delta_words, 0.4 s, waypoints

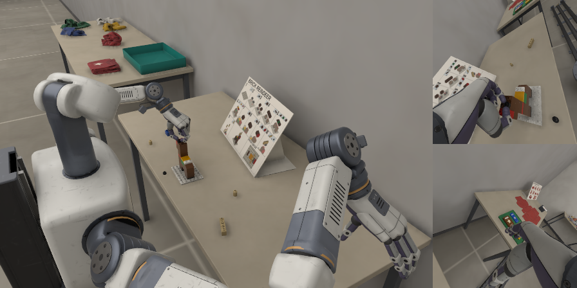R 291 525 454, 0 100 0, 80 0 -60, 96, tips 15 -12 123, 21 106 124, 4 106 125, -13 107 122, -28 104 102. L -159 718 1183, 6 100 1, -87 4 49, 3, tips 18 -33 106, 19 -58 108, 6 -44 66, -10 -42 59, -22 -40 53. Base. Camera 853, -1 53 85, 100 2 0

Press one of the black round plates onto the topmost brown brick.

R right 1 away 1 ccw 1 L up 2 tipaway 0 open 2t500503501i500498500m500500500r501500501l501500500 B500500500
